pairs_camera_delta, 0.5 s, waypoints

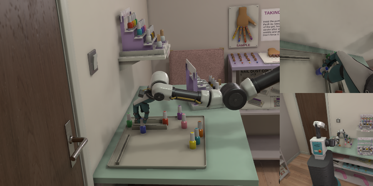R 12 125 1621, 8 95 31, -75 -15 65, 10, tips 15 35 124, 24 60 125, 6 59 124, -10 40 61, -21 40 55. Base. Camera 691, -8 -95 -31

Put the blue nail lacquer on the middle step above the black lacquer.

position x=+6 y=-48 z=+8 grip=-10 thumb thumb_x=+2 thumb_y=+12 thumb_z=-3 index index_x=-1 index_y=-7 index_z=-2 middle middle_x=+0 middle_y=-4 middle_z=-1 ring ring_x=+0 ring_y=+0 ring_z=-3 little little_x=+0 little_y=+0 little_z=-2 | base forward=+0 left=+0 turn_left=+0.0
